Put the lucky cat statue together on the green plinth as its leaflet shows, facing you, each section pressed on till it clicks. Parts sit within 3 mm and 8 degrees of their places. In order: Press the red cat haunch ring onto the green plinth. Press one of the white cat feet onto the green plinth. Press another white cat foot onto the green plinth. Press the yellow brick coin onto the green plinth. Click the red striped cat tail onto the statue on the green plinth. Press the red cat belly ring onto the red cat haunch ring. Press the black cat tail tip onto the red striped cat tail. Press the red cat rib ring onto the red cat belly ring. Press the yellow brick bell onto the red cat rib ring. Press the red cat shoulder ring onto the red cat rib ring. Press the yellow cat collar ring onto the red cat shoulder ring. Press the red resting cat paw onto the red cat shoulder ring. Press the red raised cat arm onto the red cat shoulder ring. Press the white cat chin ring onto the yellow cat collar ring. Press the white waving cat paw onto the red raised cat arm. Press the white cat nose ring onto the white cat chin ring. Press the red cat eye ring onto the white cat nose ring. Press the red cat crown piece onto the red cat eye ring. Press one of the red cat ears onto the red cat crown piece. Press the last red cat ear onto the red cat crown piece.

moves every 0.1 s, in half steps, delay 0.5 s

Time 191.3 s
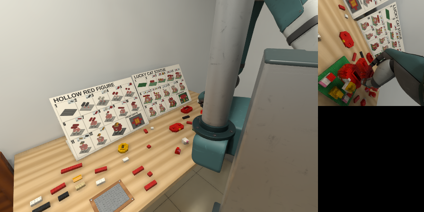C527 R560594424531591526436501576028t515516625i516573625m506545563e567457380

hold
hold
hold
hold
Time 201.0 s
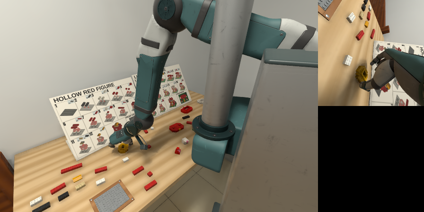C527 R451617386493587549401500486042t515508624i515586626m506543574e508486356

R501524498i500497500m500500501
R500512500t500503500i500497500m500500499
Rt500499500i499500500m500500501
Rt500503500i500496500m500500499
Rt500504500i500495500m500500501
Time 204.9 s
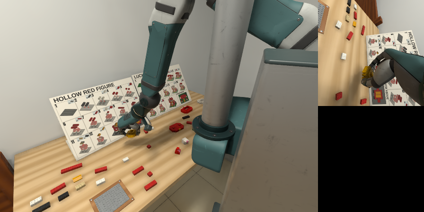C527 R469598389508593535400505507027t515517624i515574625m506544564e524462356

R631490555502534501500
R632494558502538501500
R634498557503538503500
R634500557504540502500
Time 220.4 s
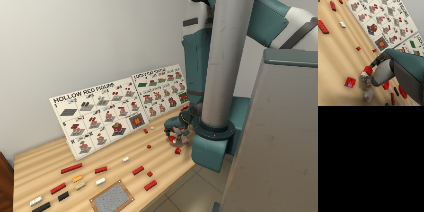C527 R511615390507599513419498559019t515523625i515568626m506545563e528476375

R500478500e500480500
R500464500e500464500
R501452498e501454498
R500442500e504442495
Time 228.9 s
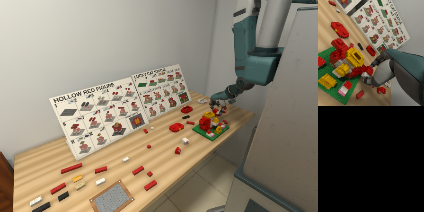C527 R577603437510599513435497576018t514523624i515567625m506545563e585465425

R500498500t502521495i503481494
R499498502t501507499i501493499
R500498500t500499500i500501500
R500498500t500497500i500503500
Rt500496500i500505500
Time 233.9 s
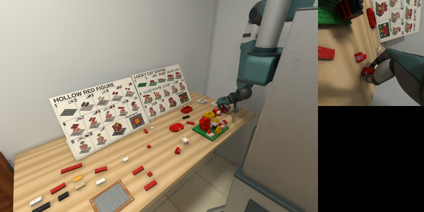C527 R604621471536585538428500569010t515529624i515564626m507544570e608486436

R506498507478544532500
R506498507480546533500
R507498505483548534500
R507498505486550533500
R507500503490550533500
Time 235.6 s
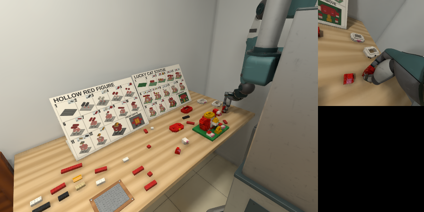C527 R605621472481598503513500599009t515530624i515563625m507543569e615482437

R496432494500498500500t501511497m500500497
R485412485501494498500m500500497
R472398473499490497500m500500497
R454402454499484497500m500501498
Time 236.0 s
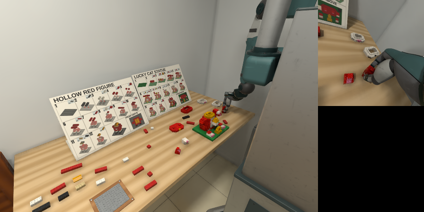C527 R605619472481598502513500599008t515530624i515563626m507543569e615479437

R439414439500478496500
R425436427500472496500
R415456418498466495500
R407476411498462495500
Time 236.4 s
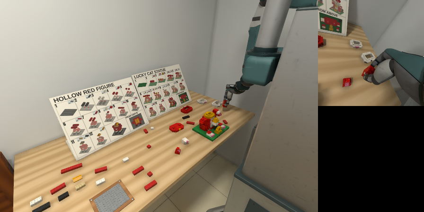C527 R603604470482598502510500600009t515530624i516563626m507544565e613462433

R404488409500460496500
R403498407500458496500
R405504407500458496500
R405512407502456494500
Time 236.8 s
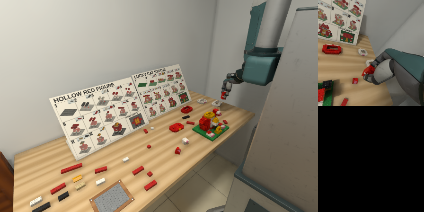C527 R591588457485599500494499600009t515530624i516564626m507545563e604447425

R407520411502456496500
R418528422502462496500
R434536435501470498500
R457540458501480498500
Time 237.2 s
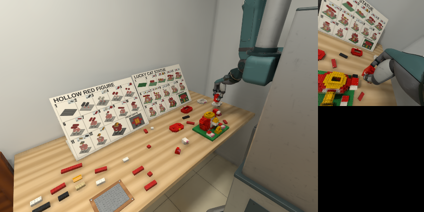C527 R573585439490599496466500594009t515530624i516564626m507545563e588445417

R476540475500490500500
R489528489
hold
R498500499500500500500
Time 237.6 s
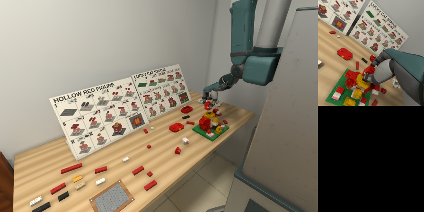C527 R557590423495600496442500581009t515530624i516564626m507545563e573451410

hold
R498500499
hold
R501504498
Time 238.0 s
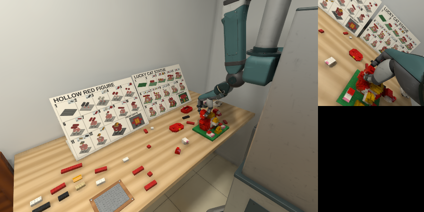C527 R553596419495600495436501577009t515530624i516564626m507545563e569456409

R503508497502500501500
R503510499
R500508500
R500508500
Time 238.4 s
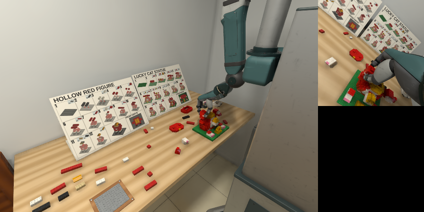C527 R553596419495600495436501577009t515530624i516564626m507545563e569456409

R501508498
R501506498
R500506500
R500506500
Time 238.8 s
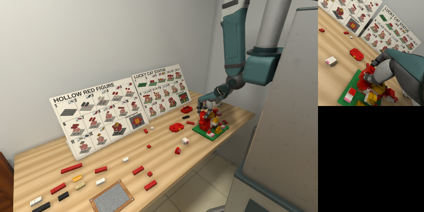C527 R553598418495600496436500577009t515530624i516564626m507545563e568458409

hold
R500504500
hold
hold
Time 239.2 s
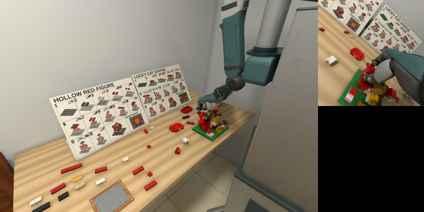C527 R553600418495600496436500577009t515530624i516564626m507545563e568460410

R500508500t502514496i502485495
R500514500t503522493i504477491
R500518500500500500500t503526491i504474489
R500522500t503527490
Rt502527490m500500499
R497518497
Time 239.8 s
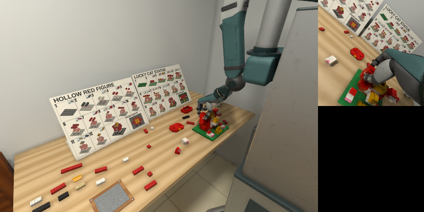C527 R553600418495600496436500577009t515530624i516564626m507545563e568460410

hold
hold
R497506497
R497498497t500520494i495478491
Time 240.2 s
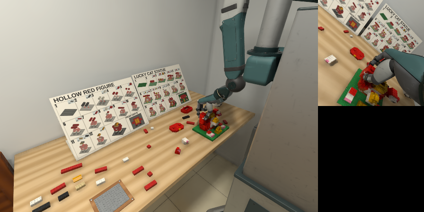C527 R553601419494600496437499577009t518530624i524562625m507545563e568462411

R495496496t500507498i498494498
R495496496t500499500i501501500
Rt501497500i504503500
Rt502495500i503504500
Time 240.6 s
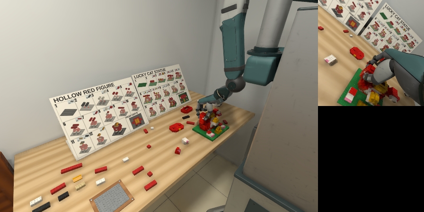C527 R553601419494600496437500577008t517530624i525562626m507545563e568461410

R499498497t501493500i499507500m500499505
Rt499494500i494507500m500499506
Rt498497500i492504500m500501507
Rm500500506
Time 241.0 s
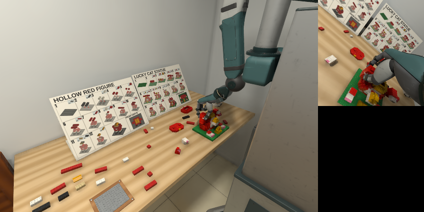C527 R553600418495600496436500577011t516529624i524564626m507545563e568461410

R500496500i496500500m499500505
R500474500m499499504
R502450505t499495500i498505500
R508436527503504499500t500483500i499517500m500500501
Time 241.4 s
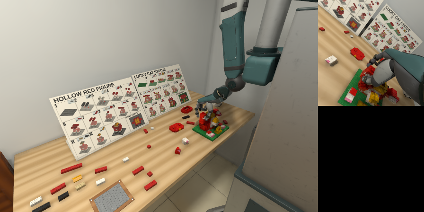C527 R553600418495600496436500577021t517522624i521571626m507544567e568460410

R515440556503506497500t500480500i499519500
R523466588505508493500t500485500
R529494610508510492500i500506499
R534514621508510491500
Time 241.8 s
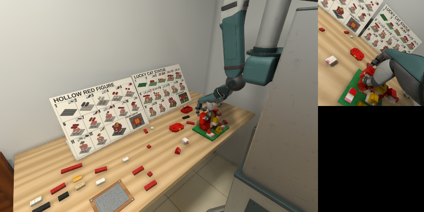C527 R553596418495600496436500577022t515522624i516572626m506544573e569455409

R535522623508508491500
R535526623508506491500
R535530621508504491500
R536532620509502489500
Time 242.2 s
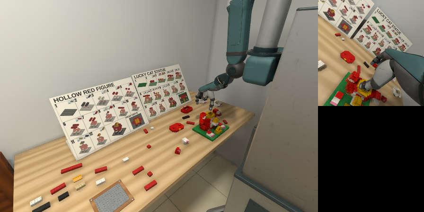C527 R556587431498600499440499580050t515503625i515591626m506544574e579447412

R536534620507502488500
R536534620507500490500
R534538619507500490500
R533542618508498491500
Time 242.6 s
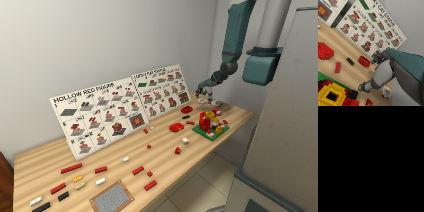C527 R562592456504600505444498583052t515501625i515592625m506544574e587454421

R532546614508498491500
R531550606507496490500
R527556594506496492500
R519558569505496493500
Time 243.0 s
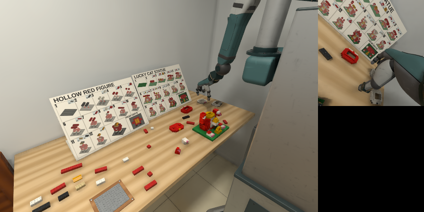C527 R569599481512599509444499583052t515501625i515592625m506544574e594465429

R511556541
R504536517
hold
R500500500502500501500
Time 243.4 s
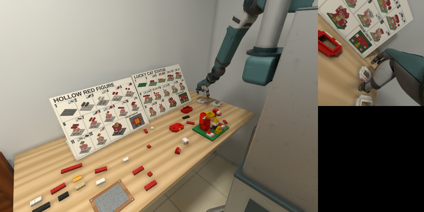C527 R575609504519597513443500582052t515501625i515592625m506544574e599483434

hold
R500502500
R501512498
R501522498t500504500i500496500
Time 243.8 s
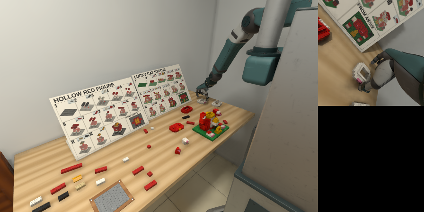C527 R577618512521597514442500582052t515501625i515592625m506544574e601493434

R501526498
R500522500t500504500
R500514500t500503500i500495500m500500499
Rt500499500i500499500m500500501
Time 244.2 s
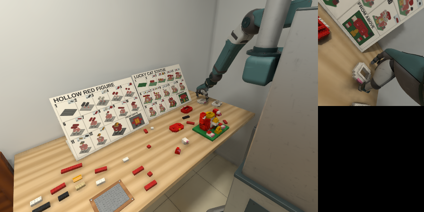C527 R577618512521597515442500582052t515501625i515592625m506544574e601494434

Rt500501500
R500498500t500504500i500494500m500500501
Rt500504500i500495500
Ri500495500
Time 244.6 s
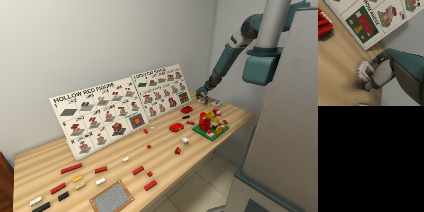C527 R578623512521597515442500582045t515506625i515587625m506544574e601499434

Rt500503500i500495500
Rt500503500
Rt500501500i500498500m500500499
Rt500503500i500497500m500500497
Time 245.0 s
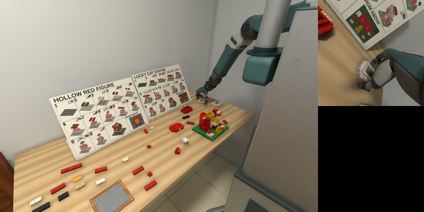C527 R578623512521597515442500582040t515508625i515582625m506544575e601499434

Rt500504500i500496500
Rm500500497
Rm500500497
Rm500500497
R500500500499502502500
R502500501493514510500
R503498503488530519500
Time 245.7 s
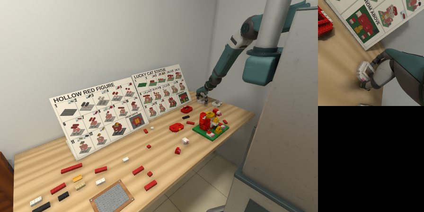C527 R578623512521597515442500582039t515509625i515580625m506544571e601499434

R507498505486540527500
R507500505488544529500
R506500500490542528500
R504500500492534523500
R504500502496520514500
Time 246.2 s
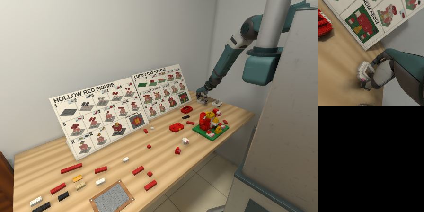C527 R577623512517598511448500585039t515509625i515580625m506544569e601499434

R502500501
hold
hold
R501484498t501509499i501492499
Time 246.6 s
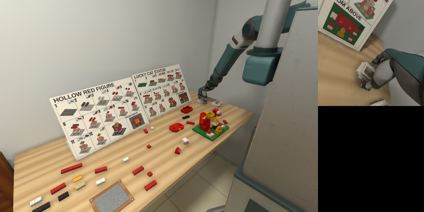C527 R578623512499600500475500597039t515509625i515580625m506544569e603500434

R500464496t502515499i502486498m500500498
R496446479500498500500t502518498i502483497m500500497
R492438453501494498500
R485436422501490498500t501519498i502482497m500500497
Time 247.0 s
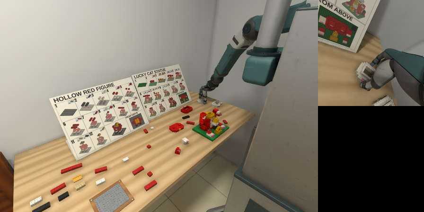C527 R578623512495600499481500598039t515509625i515580625m506544569e603500434

R479436396499488497500
R478444378499486497500i501482497m500501498
R477450371500482496500
R476456368500480496500
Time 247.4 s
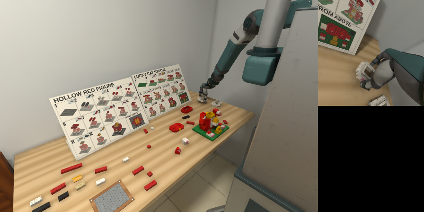C527 R578615509495600499480500598037t515510624i515579625m506544567e602487435

R474458367498480495500
R472462366497480497500
R473466365499478497500
R473470363500474496500
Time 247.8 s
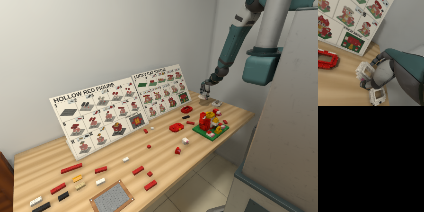C527 R574603488497600500471499596037t515510624i515579625m506544564e597466431

R473476365500472496500
R473490378499474497500
R477504395499478497500
R484524426498484499500
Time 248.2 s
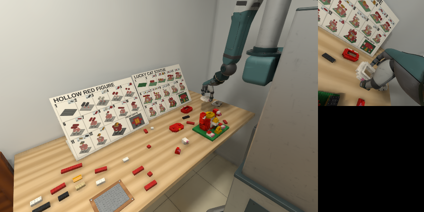C527 R570594462500600500458500591037t515510624i515579625m506545564e591454423

R490534457500490500500
R493526480
R497510492500498500500
hold
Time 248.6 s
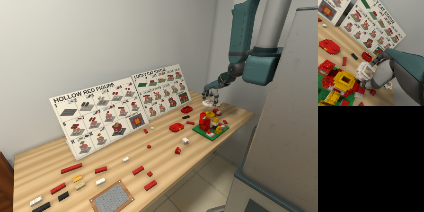C527 R566591436502600501442500582037t515510624i515579625m506545564e582450416

hold
R500504500501498498500
R500508500503496499500t499519498m500500499
R500510500503496499500
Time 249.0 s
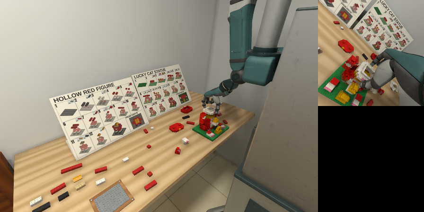C527 R564596428502600501437501578037t515510624i515579625m506545564e578455416

R500508500
R500508500
R500508500
R500506500
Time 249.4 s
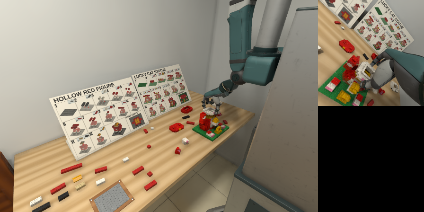C527 R564596428503600502436501577037t515510624i515579625m506545564e577456416

R500506500t502518498
hold
R501504498
R501504498
